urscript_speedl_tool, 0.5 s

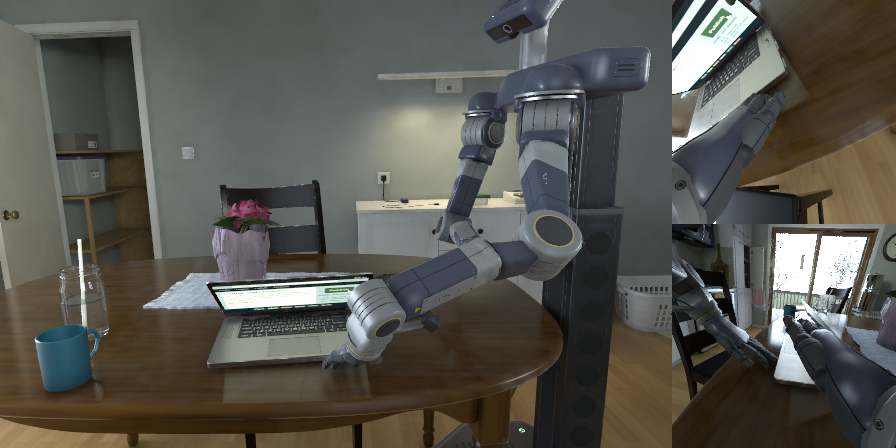R 147 349 844, -40 71 -58, -90 -43 8, 31, tips 56 104 75, 27 144 96, 3 155 98, -17 144 99, -40 124 84. L 38 445 687, -1 100 -5, 23 -5 -97, 35, tips 55 -104 75, 27 -143 96, 5 -164 87, -17 -145 97, -40 -123 85. Camera 1198, 0 18 98, 100 3 0

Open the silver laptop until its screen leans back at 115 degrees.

speedl(in_tool([0.031, 0.079, -0.145, -0.03, 0.55, 0.47]), a=5) # right
rq_move(163) # right
set_thumb([0.000, 0.000, 0.000]) # right
set_index([0.000, 0.000, 0.000]) # right
set_middle([0.003, -0.003, 0.006]) # right
set_ring([0.000, 0.000, 0.000]) # right
set_little([0.000, -0.002, 0.002]) # right
speedl(in_tool([0.000, 0.000, 0.000, 0.00, 0.00, 0.00]), a=5) # left
rq_move(202) # left
set_thumb([0.000, 0.000, 0.000]) # left
set_index([0.000, 0.001, 0.001]) # left
set_middle([0.000, 0.000, 0.000]) # left
set_ring([0.000, 0.000, 0.000]) # left
set_little([0.000, 0.000, 0.000]) # left
